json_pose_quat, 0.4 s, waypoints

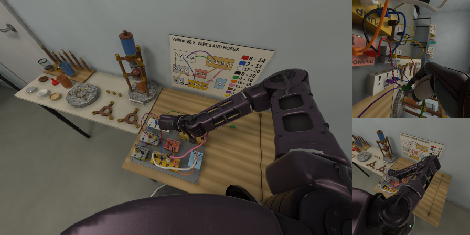R 439 17 129, 73 9 -68, -13 99 0, 1, tips 13 29 105, 14 48 106, 5 38 53, -9 36 47, -18 35 42. Base. Head -5 57. Camera 120 -8 649, 54 -4 -84, -8 -100 0
{"arm": {"position": [0.439, 0.017, 0.129], "rotation": [0.401, -0.059, 0.914, 0.026], "gripper": 0.001, "thumb": [0.013, 0.029, 0.105], "index": [0.014, 0.048, 0.106], "middle": [0.005, 0.038, 0.053], "ring": [-0.009, 0.036, 0.047], "little": [-0.018, 0.035, 0.042]}, "base": [0.000, 0.000, 0.000], "head": [-0.084, 0.999]}

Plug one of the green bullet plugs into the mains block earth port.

{"arm": {"position": [0.433, 0.017, 0.139], "rotation": [0.398, -0.055, 0.915, 0.026], "gripper": 0.000, "thumb": [0.015, 0.045, 0.099], "index": [0.016, 0.031, 0.099], "ring": [-0.008, 0.034, 0.048]}, "base": [0.000, 0.000, 0.001], "head": [-0.086, 0.999]}
